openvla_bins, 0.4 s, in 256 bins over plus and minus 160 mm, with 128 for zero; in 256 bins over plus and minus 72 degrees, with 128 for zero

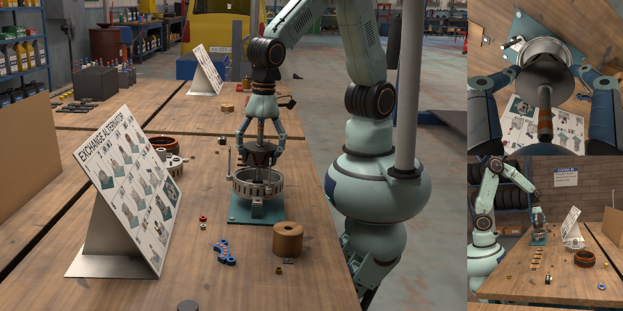R 70 -19 1201, -4 95 31, -5 31 -95, 85, tips 0 -51 146, 44 25 147, -44 26 147. Base. Camera 536, 3 -95 -32

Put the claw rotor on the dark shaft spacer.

127 140 132 128 128 128 126 128 128 128 128 128 128 128 128 128 128 128 128
